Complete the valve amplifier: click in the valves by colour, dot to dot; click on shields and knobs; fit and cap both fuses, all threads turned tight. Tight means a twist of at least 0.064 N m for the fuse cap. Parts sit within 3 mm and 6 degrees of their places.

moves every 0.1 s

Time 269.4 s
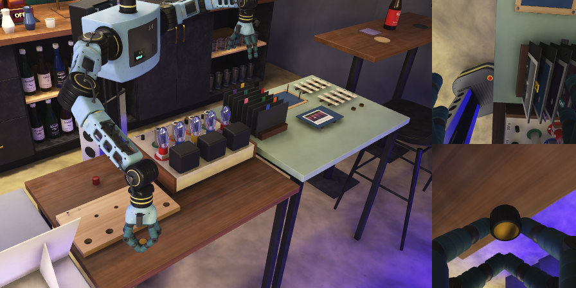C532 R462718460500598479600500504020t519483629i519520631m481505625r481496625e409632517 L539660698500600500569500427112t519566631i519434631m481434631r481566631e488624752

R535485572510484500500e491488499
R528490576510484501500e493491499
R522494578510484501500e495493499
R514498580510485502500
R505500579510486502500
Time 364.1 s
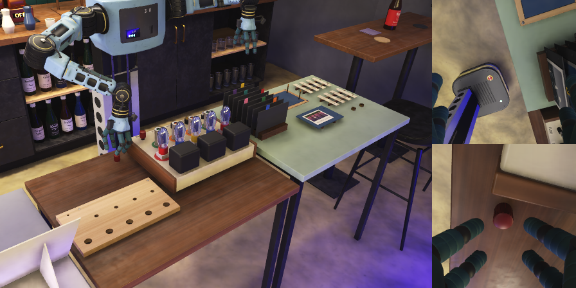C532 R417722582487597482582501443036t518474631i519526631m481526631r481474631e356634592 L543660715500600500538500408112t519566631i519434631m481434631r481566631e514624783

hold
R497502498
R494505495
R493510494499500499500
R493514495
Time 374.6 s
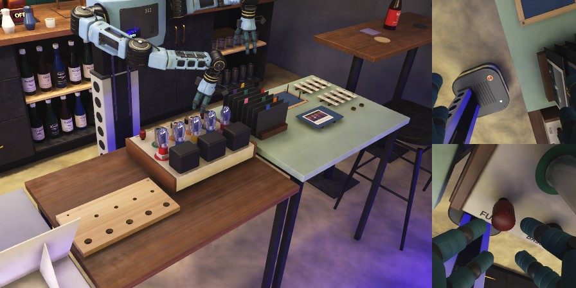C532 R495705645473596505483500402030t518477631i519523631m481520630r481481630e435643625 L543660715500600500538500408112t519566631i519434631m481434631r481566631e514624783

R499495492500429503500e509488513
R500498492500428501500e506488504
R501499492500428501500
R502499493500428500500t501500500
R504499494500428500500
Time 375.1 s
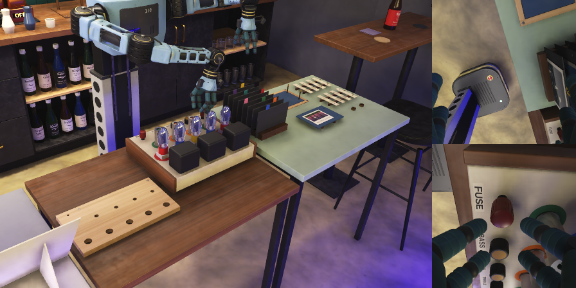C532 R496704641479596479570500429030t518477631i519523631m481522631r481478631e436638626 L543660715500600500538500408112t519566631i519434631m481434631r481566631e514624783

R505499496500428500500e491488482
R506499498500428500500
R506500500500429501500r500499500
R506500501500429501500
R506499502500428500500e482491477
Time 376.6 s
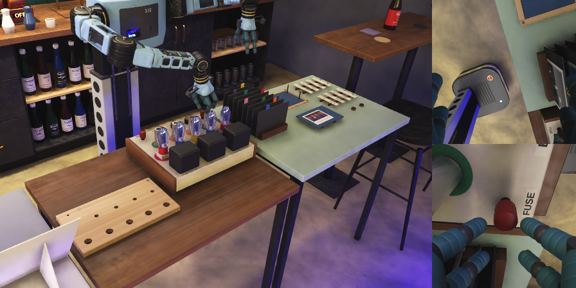C532 R502705647518597519428500569030t519477631i519523631m481523631r481477631e423635607 L543660715500600500538500408112t519566631i519434631m481434631r481566631e514624783

R494506505497450502500
R495503503498469501500
hold
R498500500499495500500
hold
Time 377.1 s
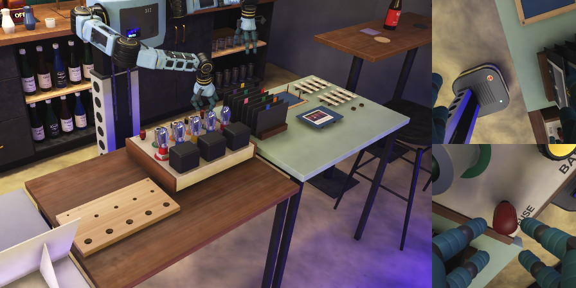C532 R500707648507597522405500530030t519477631i519523631m481523631r481477631e426637611 L543660715500600500538500408112t519566631i519434631m481434631r481566631e514624783

hold
hold
R498500501t500511500i500488500m500489500r500511500
hold
R498501500t500511500m500490500r500511500
R498502500t500506497i500486494m500490495r500510495
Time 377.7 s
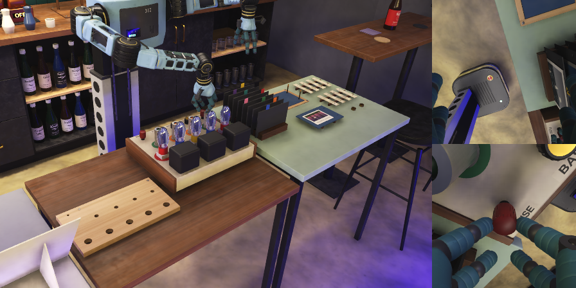C532 R500707648507598521405500530018t519483632i519518632m481513631r481486631e426637611 L543660715500600500538500408112t519566631i519434631m481434631r481566631e514624783

Rt500519489i500467480m500473483r500527483
R499502500500502500500t500530479i500454462m500462467r500537468
R500501499500513500500t500531480m500468472r500532472
R502500498500527500500t499533479i500453461m500466471r500534471
R503499496500545499500t499532481r500533472e497495495
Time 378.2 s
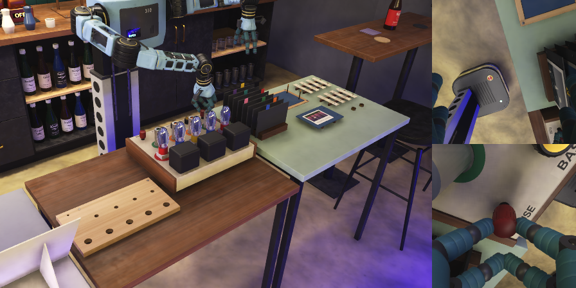C532 R501708648509598520409500542015t519485629i519516631m481505626r481495626e425637610 L543660715500600500538500408112t519566631i519434631m481434631r481566631e514624783

R504499495500559499500e497490495
R504499493500568499500
R503499492500572500500
R501499491500573500500
R499499491500573500500e508494507
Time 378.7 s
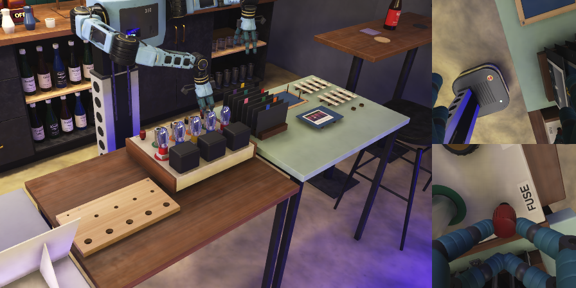C532 R503708645521598504482500598015t518485629i519516631m481504626r481495626e425634609 L543660715500600500538500408112t519566631i519434631m481434631r481566631e514624783

R497499491500573499500e510495509
R495499492500573499500e511497511
R494499493500573499500e513501514
R492499494500573500500e514503516
R491499496500573500500e514505517
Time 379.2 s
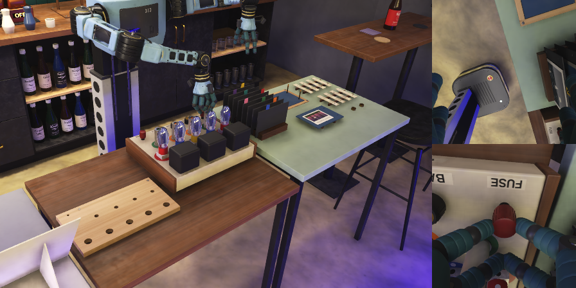C532 R501708641514598483578500563015t518485629i519516631m481504626r481495626e429633614 L543660715500600500538500408112t519566631i519434631m481434631r481566631e514624783

R491499497499573500500e513508518
R490499499499573500500e513507518
R490499501499573500500
R491499503500573500500
R491499505500573499500
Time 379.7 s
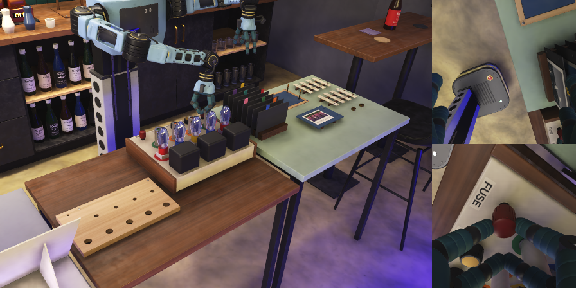C532 R497708640491597479593501462015t518485629i519516631m481504626r481495626e434636621 L543660715500600500538500408112t519566631i519434631m481434631r481566631e514624783

R492499506500573499500
R494499507500573500500e503508508
R496499508500573500500t501532481i499453460e502506505
R497499509500573500500e499505500
R499499509500573500500
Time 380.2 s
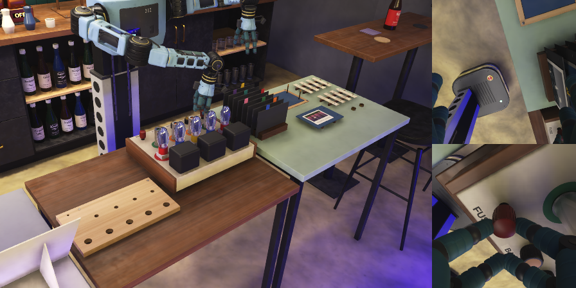C532 R494708644477597497511500401015t519485629i519516631m481504626r481495626e434640623 L543660715500600500538500408112t519566631i519434631m481434631r481566631e514624783

R501499508500572500500
R502499507500563500500
R502498505500550500500
R501498503500531499500
R500498501500516499500
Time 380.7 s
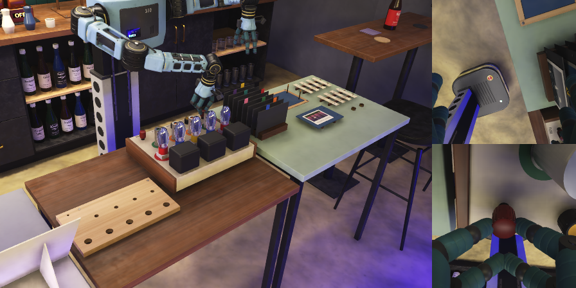C532 R496708647482597515433499425014t519485629i519516631m481504626r481495626e431643620 L543660715500600500538500408112t519566631i519434631m481434631r481566631e514624783

hold
R499498500
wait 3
R498499500t500525487i499461473m500473480r500527480
R498499500500500500500t500509497i500485494m500490495r500510495
R498498500t500499500i500501500m500501500r500499500
R498497500500498500500t500497500i500503500m500503500r500497500
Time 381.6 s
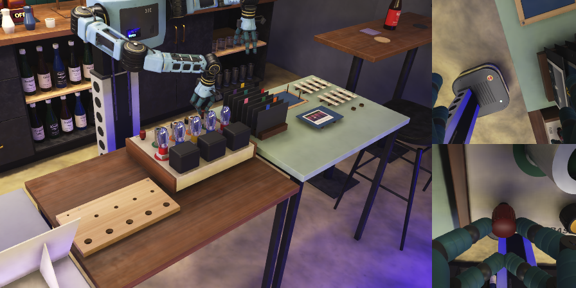C532 R496708647483597516430499429017t519483630i519517631m481506627r481494627e431643619 L543660715500600500538500408112t519566631i519434631m481434631r481566631e514624783

R497494499501487501500t500496500i500504500m500504500r500496500
R497492497502473502500
R497490495503455504500e515488519
R497490494503442505500i500502500m500507502r500494502
R498492493501433504500t500499501i500502500m500510503r500491503
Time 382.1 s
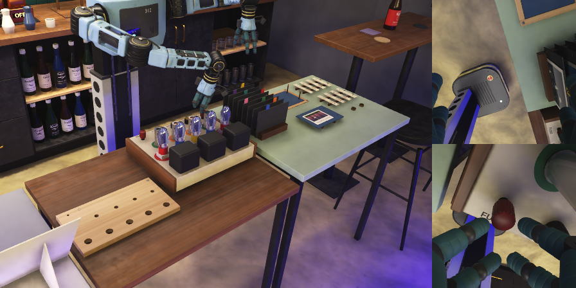C532 R495705645474596509467500405025t519479630i519521631m481510627r481489627e435640624 L543660715500600500538500408112t519566631i519434631m481434631r481566631e514624783

R498495492500430502500i500502500m500510503r500490503
R499498492500429501500t499498501m500508503r500492503e506490507
R501499492500429501500m500506502r500494502
R503499493500429500500
R504499494500429500500
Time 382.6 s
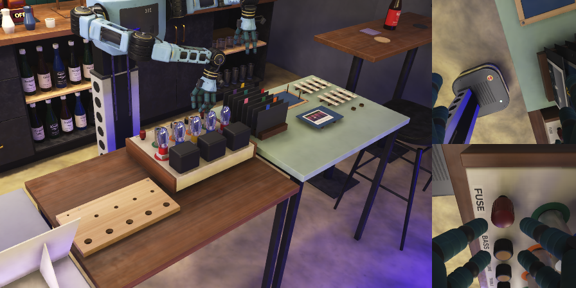C532 R496704641480596479573500431029t518477631i519523631m481522631r481478631e437636626 L543660715500600500538500408112t519566631i519434631m481434631r481566631e514624783

R505499496500429500500e493489485
R505499497500429500500r500499500e491487482
R506499499500429500500e488487480
R506500500500429500500e486490479
R506499502500429500500e483491478
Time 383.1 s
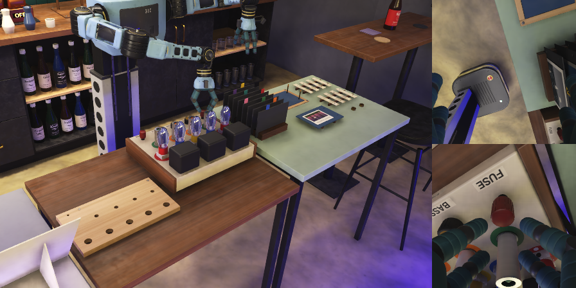C532 R500704640506596471598500519029t518477631i519523631m481523631r481477631e433631618 L543660715500600500538500408112t519566631i519434631m481434631r481566631e514624783

R505499504500429500500e483493479
R505499506500429500500e481495479
R504500507500429500500e483497482
R502500507500429500500
R501499507500429500500
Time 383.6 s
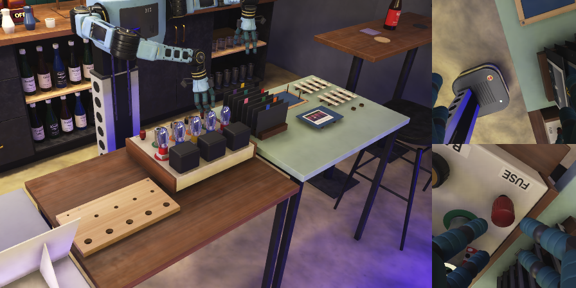C532 R503704643528596493523500597029t518477631i519523631m481523631r481477631e425629609 L543660715500600500538500408112t519566631i519434631m481434631r481566631e514624783

R499500508500429500500
R498501508500429501500
R496503508499428502500
R495506507498430503500
R495507507497439503500e513509512
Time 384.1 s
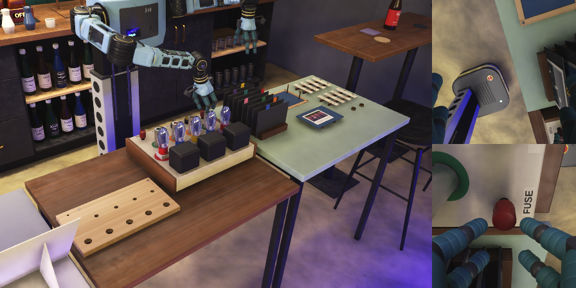C532 R502706647517597518428500570029t518477631i519523631m481523631r481477631e423634607 L543660715500600500538500408112t519566631i519434631m481434631r481566631e514624783

R495506505497451502500
R496503503498469501500
hold
hold
hold
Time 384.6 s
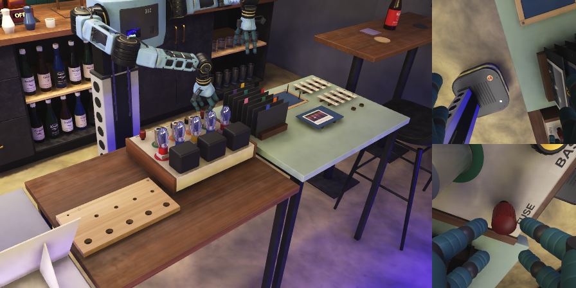C532 R500707648509597521408500540029t518477631i519523631m481523631r481477631e426635610 L543660715500600500538500408112t519566631i519434631m481434631r481566631e514624783

hold
hold
Rt500512500i500488500m500488500r500511500
R498500500
R498501500t500506500i500494500m500494500r500506500
R498502500500499500500t500509495i500484493m500487494r500513494
